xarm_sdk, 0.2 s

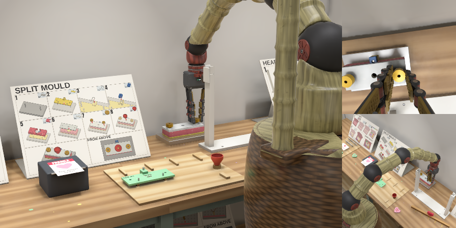R 767 -179 77, -1 1 -100, -19 -98 -1, 25. Camera -741 958 604, 80 -54 -26, -56 -83 -1
arm.set_servo_cartesian([766.6, -178.7, 76.6, -179.6, 0.5, -11.2])
arm.set_gripper_position(159)

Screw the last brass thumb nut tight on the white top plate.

arm.set_servo_cartesian([767.6, -179.7, 75.8, -179.6, 0.6, -42.1])
arm.set_gripper_position(2)
